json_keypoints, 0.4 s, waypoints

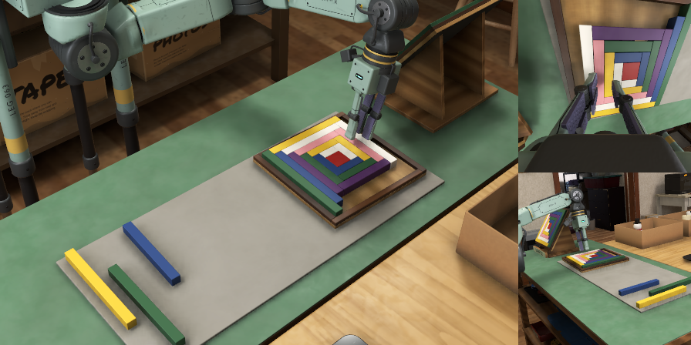R 668 334 868, -1 -24 -97, -4 -97 24, 24. Base. Camera 1419 -580 1769, -57 50 -66, 66 75 0
{"arm": {"points": [669.4, 362.6, 984.2, 669.3, 355.1, 862.4, 667.4, 312.3, 873.0]}, "base": [0.0, 0.0, 0.000]}

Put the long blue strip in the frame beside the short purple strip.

{"arm": {"points": [656.9, 201.9, 988.3, 657.2, 204.0, 866.3, 655.0, 160.4, 873.6]}, "base": [-0.2, -0.1, 0.000]}
